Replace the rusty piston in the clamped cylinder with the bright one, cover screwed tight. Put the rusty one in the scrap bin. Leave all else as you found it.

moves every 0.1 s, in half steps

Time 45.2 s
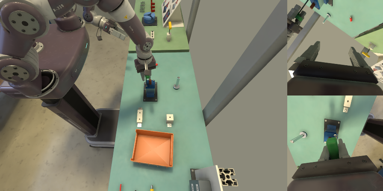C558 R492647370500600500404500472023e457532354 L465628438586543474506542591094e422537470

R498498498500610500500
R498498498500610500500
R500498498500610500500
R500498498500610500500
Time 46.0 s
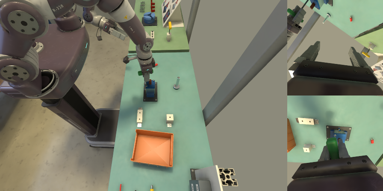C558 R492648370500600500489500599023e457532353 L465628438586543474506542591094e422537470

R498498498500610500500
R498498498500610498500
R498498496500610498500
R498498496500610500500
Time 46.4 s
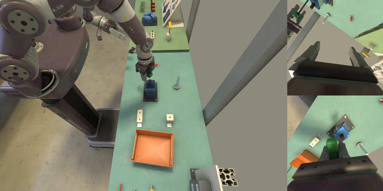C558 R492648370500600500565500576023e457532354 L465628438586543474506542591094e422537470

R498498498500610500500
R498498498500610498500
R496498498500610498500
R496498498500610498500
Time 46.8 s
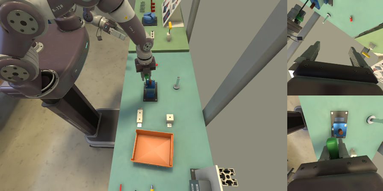C558 R492648370500600500599500514023e457532353 L465628438586543474506542591094e422537470

R498498498500610500500
R498498498500602500500
R498504498500564498500
R498510498
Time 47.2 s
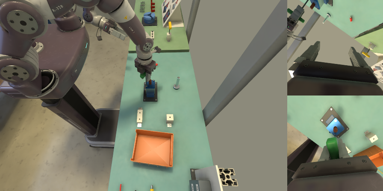C558 R492648370500600500580500440023e457533354 L465628438586543474506542591094e422537470

R498506498500504500500
hold
hold
R498502496502454500500
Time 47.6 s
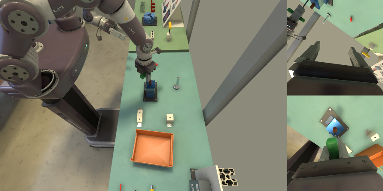C558 R492649370500600499579500438023e457533354 L465628438586543474506542591094e422537470

R498502496502408500500
R498502498500390500500
R498502498500388500500
R498502498500388502500
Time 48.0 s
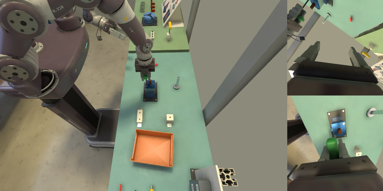C558 R492649370500600500600500507023e457533354 L465628438586543474506542591094e422537470

R498502498500388502500
R498502498500388500500
R498502498500388500500
R498502498500388500500
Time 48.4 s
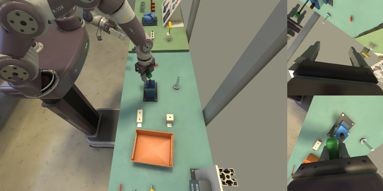C558 R492649370500600500563500578023e457533354 L465628438586543474506542591094e422537470

R498502498500388502500
R498502498500388502500
R498502498500388502500
R498502498500388500500
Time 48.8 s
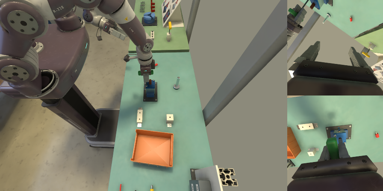C558 R492649370500600500486500599023e457533354 L465628438586543474506542591094e422537470

R498502498502388500500
R498502498502388500500
R498502498500388500500
R498502500500388500500
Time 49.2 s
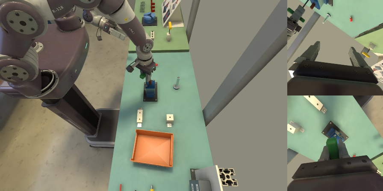C558 R492649370500600500418500557023e457533353 L465628438586543474506542591094e422537470

R498502498500388500500
R496502498500388500500
R496502498500390500500
R496502498500388500500
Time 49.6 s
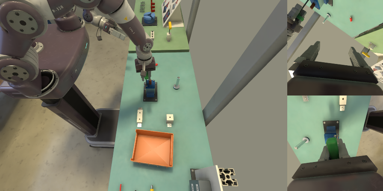C558 R492649370500600499402500479023e457533354 L465628438586543474506542591094e422537470

R498502498502388502500
R498502498502388502500
R496502498500388500500
R496502498500388500500
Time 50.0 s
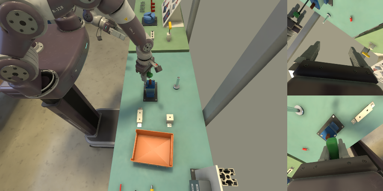C558 R492649370500600500449500414023e457533354 L465628438586543474506542591094e422537470

R498500498500396500500
R498496498502434500500
R498490498502482500500
R498488498502540500500
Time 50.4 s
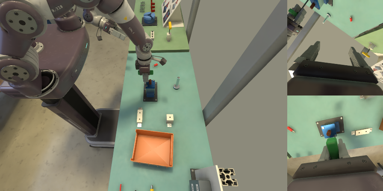C558 R492648370500600500495500400023e457533353 L465628438586543474506542591094e422537470

R498494498500586500500
R498498498500606500500
R498498500500610500500
R498498498500610500500
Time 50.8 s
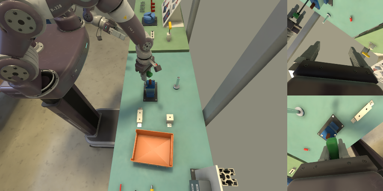C558 R492647370500600500430500428023e457532353 L465628438586543474506542591094e422537470

R498498498500610500500
R500498498500610500500
R498498498500610500500
R498498498500610500500
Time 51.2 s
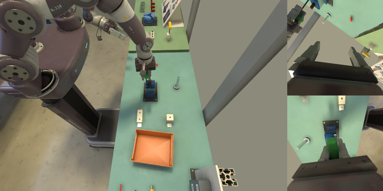C558 R492647370500600500400500502023e457532353 L465628438586543474506542591094e422537470

R498498498500610500500
R498498496500610500500
R498498496500610500500
R498498496500610500500
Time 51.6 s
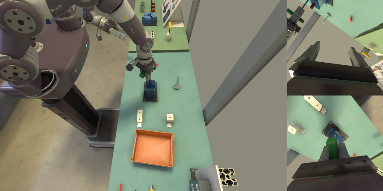C558 R492647370500600500426500567023e457532353 L465628438586543474506542591094e422537470

R498498498500610500500
R498498498500610500500
R498498498500610500500
R498498496500610500500
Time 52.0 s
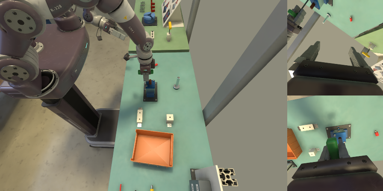C558 R492647370500600500509500600023e457532353 L465628438586543474506542591094e422537470

R498498496500610498500
R498498496500610498500
R498498498500610500500
R498498498500610500500
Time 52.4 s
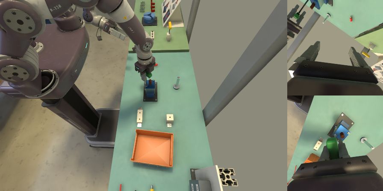C558 R492647370500600500579500561023e456532353 L465628438586543474506542591094e422537470

R498498498500610500500
R496498498500610498500
R496498498500610498500
R496498498500610500500
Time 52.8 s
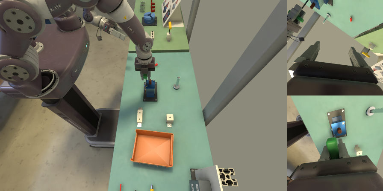C558 R492647370500600500599500483023e456532353 L465628438586543474506542591094e422537470

R498500498500602500500
R500506498500564500500
R498510498500524500500
R498506498500504500500
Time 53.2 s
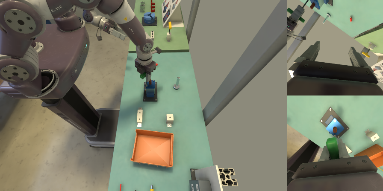C558 R492649370500600500579500439024e457533353 L465628438586543474506542591094e422537470

hold
hold
R498502498500454500500
R498502498500408500500
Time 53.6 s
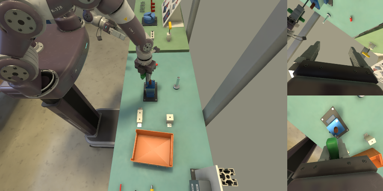C558 R492649370500600499590500457023e457533353 L465628438586543474506542591094e422537470

R498502498502390500500
R498502498502388502500
R498502498500386502500
R498502498500388500500
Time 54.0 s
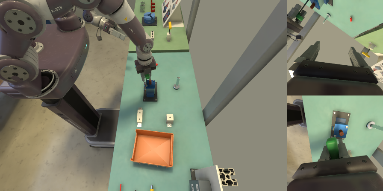C558 R492649370500600500593500537023e457533353 L465628438586543474506542591094e422537470

R498502498500388500500
R498502498500388502500
R498502498500388502500
R498502498502388502500
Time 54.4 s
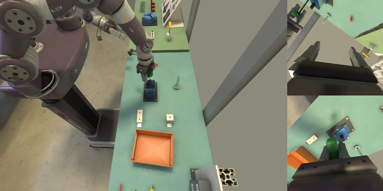C558 R492649370500600500536500593023e457534353 L465628438586543474506542591094e422537470

R498502498502388500500
R498502498500388500500
R498502500500388500500
R498502500500388500500
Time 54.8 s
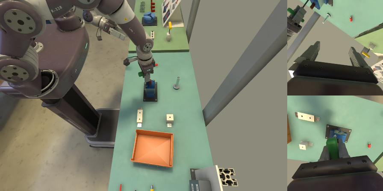C558 R492648370500600500466500594023e457534353 L465628438586543474506542591094e422537470

R498502498500388500500
R498502498500386500500
R498502498500388500500
R498502498500388500500
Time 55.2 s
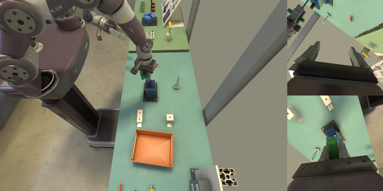C558 R492648370500600499405500530023e457534353 L465628438586543474506542591094e422537470

R496502498502388500500
R496502498502388500500
R496502498500388500500
R498502498500386502500
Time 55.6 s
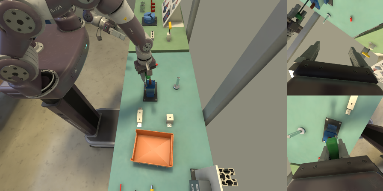C558 R492648370500600500413500450023e456533353 L465628438586543474506542591094e422537470

R498502498500388502500
R496502498500388500500
R496502498502388500500
R496500498502394500500
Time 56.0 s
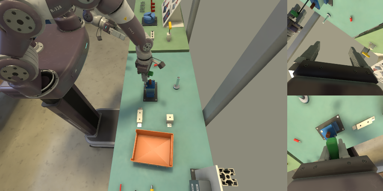C558 R492648370500600500477500403023e456533353 L465628438586543474506542591094e422537470

R496496498500434500500
R498490498500482500500
R498490498502540502500
R498494498502586500500
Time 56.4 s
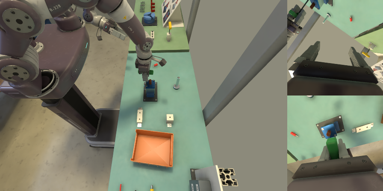C558 R492647370500600500483500401023e456532353 L465628438586543474506542591094e422537470

R498498498500606500500
R498498498500610500500
R498498498500610500500
R498498498500610500500
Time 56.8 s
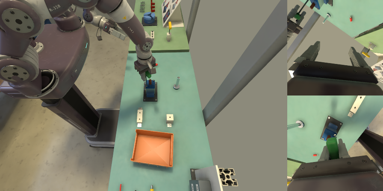C558 R492647370500600500412500453023e456532353 L465628438586543474506542591094e422537470

R498498498498610500500
R498498498498610500500
R498498498500610500500
R498498498500610500500
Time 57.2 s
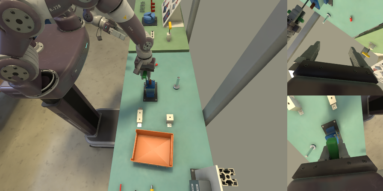C558 R492647370500600500405500532023e456533353 L465628438586543474506542591094e422537470

R500498496500610500500
R500498496500610498500
R498498498500610498500
R496498498500610500500
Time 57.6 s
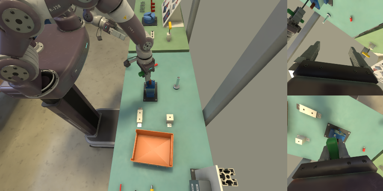C558 R492647370500600500459500591023e456533353 L465628438586543474506542591094e422537470

R498498498500610500500
R498498496500610500500
R498498496500610498500
R498498496500610498500
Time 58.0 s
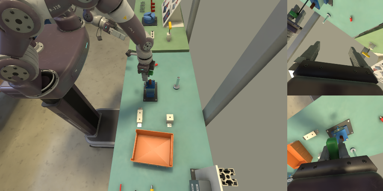C558 R492647370500600499539501592023e456533353 L465628438586543474506542591094e422537470

R498498498500610498500
R498498498502610500500
R498498498502610500500
R498498498500610500500
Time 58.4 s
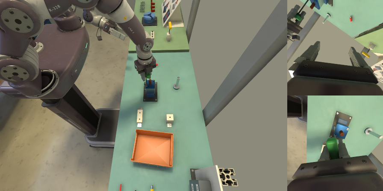C558 R492647370500600500594500534023e456533353 L465628438586543474506542591094e422537470

R498498498500610498500
R496498498500610498500
R496498498500610500500
R498498498500602500500
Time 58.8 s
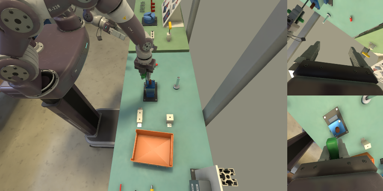C558 R492647370500600500589500455023e456533353 L465628438586543474506542591094e422537470

R498504498500564500500
R498510496
R498508498500504500500
hold
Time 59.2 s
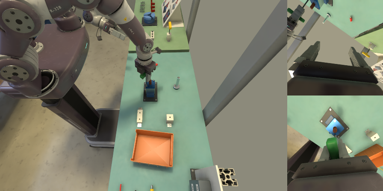C558 R492648370500600500579500439023e456534353 L465628438586543474506542591094e422537470

hold
hold
R498502498500452500500
R498502498500408500500
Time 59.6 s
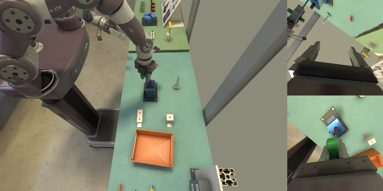C558 R492648370500600499591500458023e456534353 L465628438586543474506542591094e422537470

R498502498502390500500
R498502498502388502500
R498502498500388502500
R498502498500388500500
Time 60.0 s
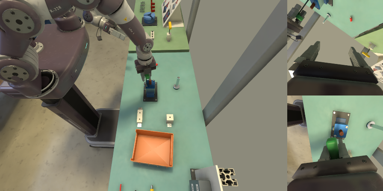C558 R492648370500600500593500537023e456534353 L465628438586543474506542591094e422537470

R498502498500388500500
R498502498500388500500
R498502498500386502500
R498502498500386502500
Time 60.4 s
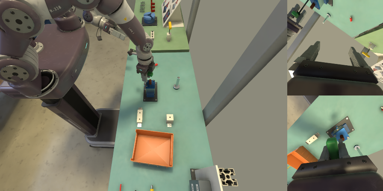C558 R492648370500600499536501593023e456534353 L465628438586543474506542591094e422537470

R498502498500388502500
R498502498502390500500
R498502498502388500500
R498502500500388500500
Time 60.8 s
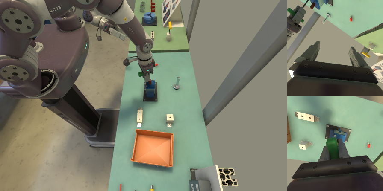C558 R492648370500600500456500590023e456534353 L465628438586543474506542591094e422537470

R498502500500388500500
R498502500500388500500
R496502498500388500500
R496502498500388500500
